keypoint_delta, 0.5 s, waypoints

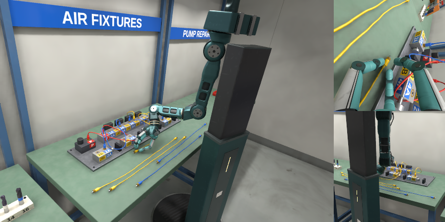R -85 699 999, -57 64 -52, -82 -38 42, 26, tips 0 -22 152, 18 10 153, -18 10 153. Base. Camera 730, 5 41 91, 99 -12 0

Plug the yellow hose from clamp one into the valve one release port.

R491513494492497504509505494t500505500i495497500m506497500 B500500500
